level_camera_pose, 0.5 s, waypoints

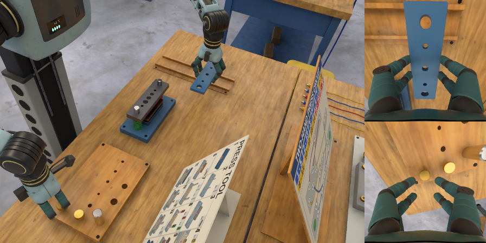R -282 723 345, 0 100 1, 73 0 -68, 36, tips 19 -26 131, 19 26 131, -19 26 131, -19 -26 131. L 147 711 883, 1 100 0, 91 -1 -42, 49, tips 19 32 130, 19 -33 131, -19 -33 131, -19 33 131. Camera 803, 5 74 67, 100 -7 0
R429681336500600501573500432036t500500500i500500500m500500500r500500500 L537678471501600500591499458049t500500500i500500500m500500500r500500500

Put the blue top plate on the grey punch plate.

R429682336500600500573500432036t500499500 L496662441500600500591500458034t500471490i500545480m500545479r500455479
